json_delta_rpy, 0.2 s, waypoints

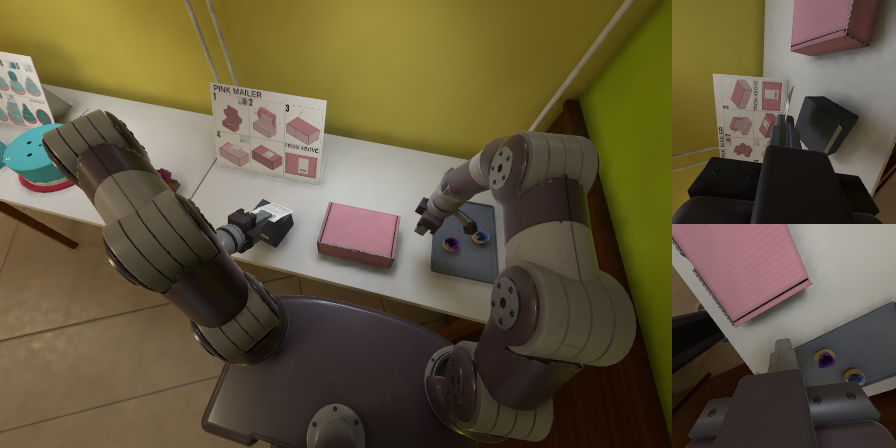R 449 -118 151, 1 12 -99, 96 -29 -2, 0. L 351 312 199, 84 -18 -52, -51 10 -86, 0. Base. Camera 6 18 858, 49 13 -86, 26 -97 0

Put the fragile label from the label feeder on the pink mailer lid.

{"right": {"position": {"x": 0.4, "y": 0.1, "z": -0.1}, "rotation": {"roll": 0.1, "pitch": 0.0, "yaw": 0.0}}, "left": {"position": {"x": 15.7, "y": -52.2, "z": -1.4}, "rotation": {"roll": 0.5, "pitch": 2.3, "yaw": 2.0}}}
